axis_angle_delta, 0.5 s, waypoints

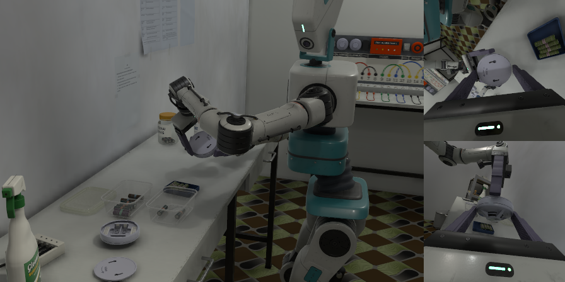R 416 106 122, 40 90 15, 88 -42 21, 102. L 419 126 149, -10 -60 -80, 56 63 -54, 105. Base. Camera 0 1657 648, 23 -92 -30, -97 -25 2

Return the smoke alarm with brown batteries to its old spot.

right position: 0.0 -1.6 0.0; rotation: -0.90 -0.39 0.18 3.6; gripper: 9.2
left position: 0.2 3.2 4.0; rotation: -0.11 -0.58 -0.80 15.3; gripper: 11.6
base: 0.0 0.0 0.0
